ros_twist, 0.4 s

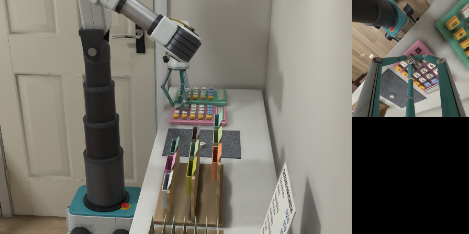R 302 48 51, -1 -14 -99, 96 26 -5, 22, tips 0 -17 199, 15 9 199, -16 10 200. Base. Camera 465 -1842 853, -8 91 -41, 100 9 0

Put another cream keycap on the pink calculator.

twist: {linear: {x: 0.000, y: -0.001, z: -0.005}, angular: {x: 0.00, y: 0.00, z: 0.00}}
gripper: {position: 0.008}
thumb: {thumb_x: 0.000, thumb_y: 0.000, thumb_z: 0.000}
index: {index_x: 0.000, index_y: 0.000, index_z: 0.000}
middle: {middle_x: 0.000, middle_y: 0.000, middle_z: 0.000}
cmd_vel: {linear: {x: 0.000, y: 0.000}, angular: {z: 0.000}}
